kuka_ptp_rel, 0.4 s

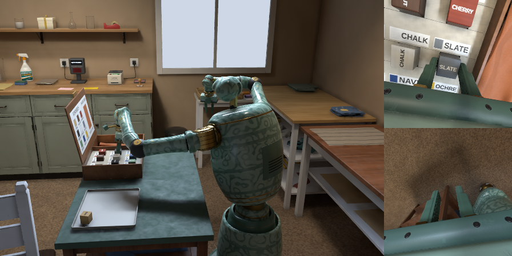R joints 144 44 -115 95 -111 111 -111, 584 -282 169, 9 -14 -99, -87 -50 -1, 30. L joints 91 49 -53 80 115 -137 124, 636 405 71, 10 14 -98, 78 -63 -1, 39. Torso joints 143. Base. Camera -907 1364 834, 67 -67 -33, -70 -71 1

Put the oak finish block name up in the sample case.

L: PTP_REL {A1 1.41, A2 0.15, A3 -0.71, A4 -0.08, A5 1.59, A6 -1.12, A7 0.90}
L: GRIP(50.0)
